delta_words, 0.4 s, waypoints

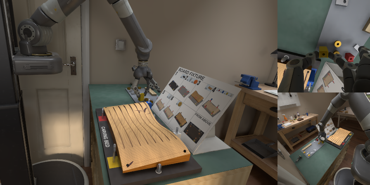R 50 329 978, 7 100 5, 82 -8 57, 25, tips 0 -26 176, 30 112 167, 0 22 178, -30 115 165. Base. Camera 407, 3 32 95, 100 -9 0

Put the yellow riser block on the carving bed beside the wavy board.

R left 7 up 78 near 32 cw 5 close 15t500503499i500500500m500494498r500496502 B500500500
